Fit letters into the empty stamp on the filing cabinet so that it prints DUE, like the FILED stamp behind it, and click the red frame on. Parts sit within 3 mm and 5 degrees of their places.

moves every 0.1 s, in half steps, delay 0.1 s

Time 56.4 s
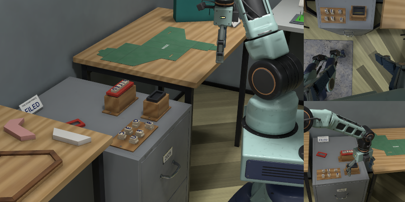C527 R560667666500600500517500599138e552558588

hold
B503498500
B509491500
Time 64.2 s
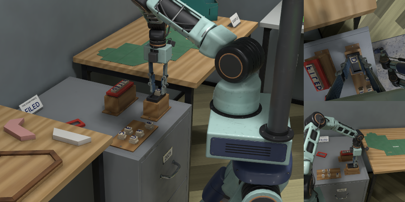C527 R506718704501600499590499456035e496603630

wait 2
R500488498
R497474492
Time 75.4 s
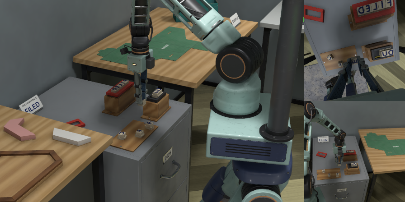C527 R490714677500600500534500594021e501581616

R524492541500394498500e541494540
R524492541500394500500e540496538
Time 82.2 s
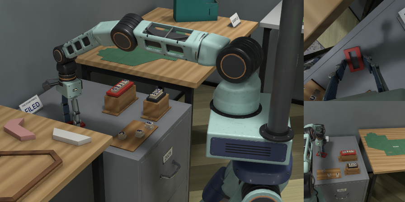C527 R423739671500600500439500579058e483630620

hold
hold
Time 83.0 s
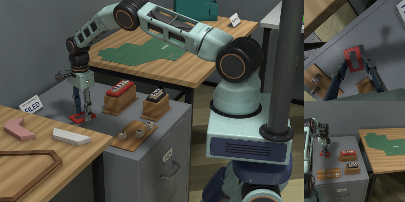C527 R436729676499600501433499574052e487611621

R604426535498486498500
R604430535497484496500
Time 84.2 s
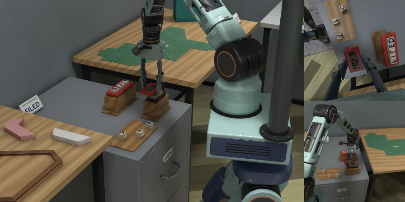C527 R500712696500600500411500546052e518582635

hold
R500500500
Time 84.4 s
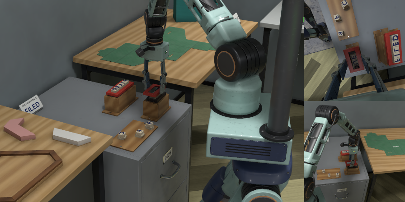C527 R502713697500600499411500545052e519583637

hold
hold
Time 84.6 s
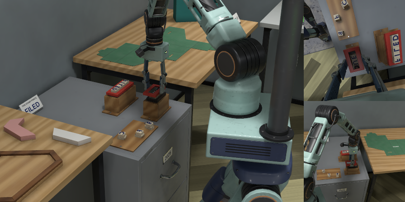C527 R502713697500600500411500545052e519583636

R504504514497500490500
R508510525493500483500
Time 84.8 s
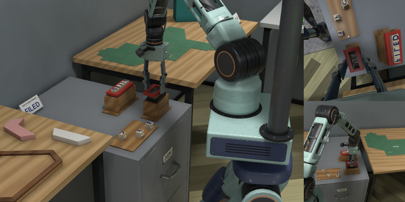C527 R502713697501600499411501545052e519583637

R505518519491500483500
R501516508494500489500
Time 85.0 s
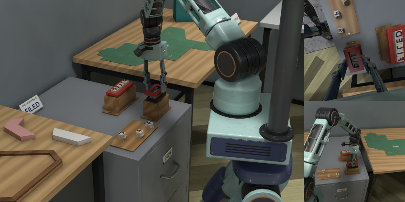C527 R503716701509599495411511545052e515590639

R501510504
R500508502
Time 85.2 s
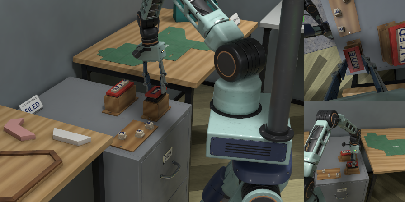C527 R503717701512599494411513544052e514592639

R502504500
R502502498502500502500
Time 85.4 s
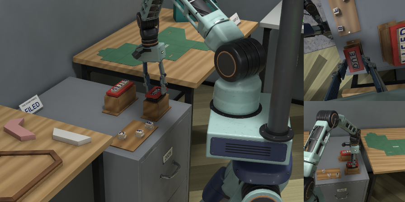C527 R503717701512599494411513544052e514592640

R502502498506500513500
R504504497510500523500
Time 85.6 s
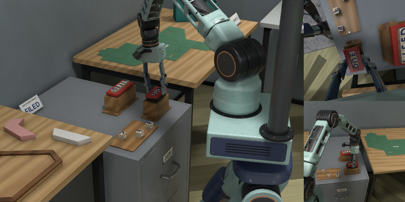C527 R503718701510599495411511544052e514592640

R506502499509500517500
hold
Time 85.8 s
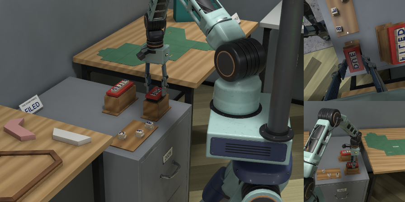C527 R504718701500600500411500545052e520587640

hold
hold
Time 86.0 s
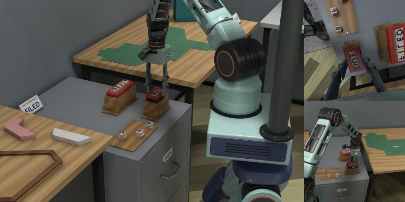C527 R504718701500600500411500545052e520586640

hold
hold
R498502502491500497500
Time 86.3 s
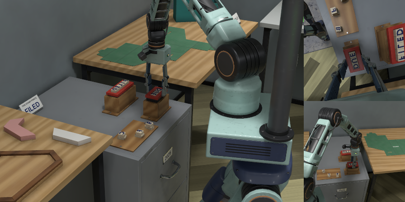C527 R504718701500600500411500545052e520587640

R499502504487500494500
R498502502491500495500
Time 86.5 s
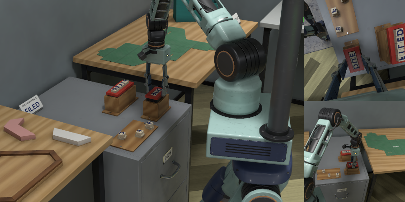C527 R504718701501600498411502545052e520588641

R498502498
R497500496504500497500
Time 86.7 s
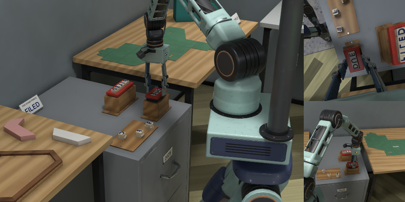C527 R504718701503600494411506545052e519590642

R498502498508500497500
R500502498506500497500
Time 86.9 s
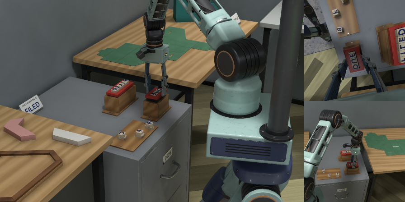C527 R503718701504600495411506545052e518590641

R502500498504500499500
R504502497503500506500
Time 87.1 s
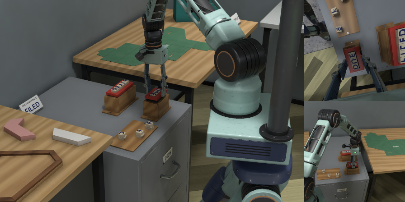C527 R503719701505600497411506545052e517589640

R504504499503500510500
R502504500503500508500
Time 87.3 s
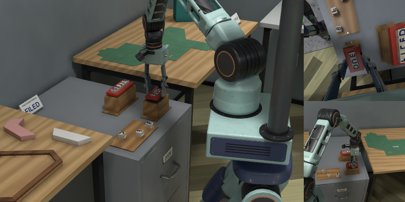C527 R503719700503600499411504545052e518588640

R500504500
hold
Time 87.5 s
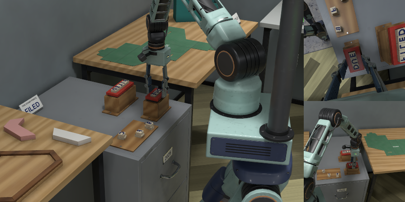C527 R504719700500600500411500545052e520587640

hold
hold
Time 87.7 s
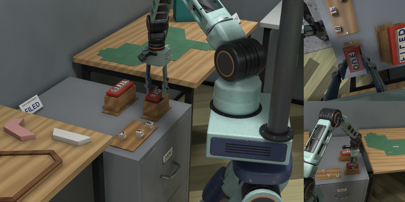C527 R504720700500600500411500545052e520587641

R500510502
R500522502
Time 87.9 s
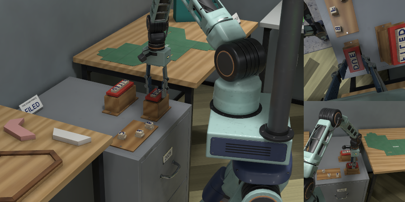C527 R504720700500600500411500545052e520587641

R500532500
R500544500
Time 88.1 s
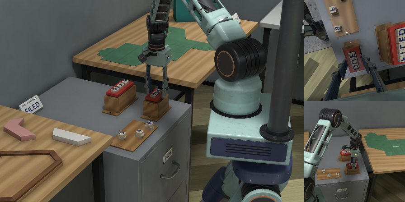C527 R504720701500600500411500545052e520588641

R500544500
R500542500
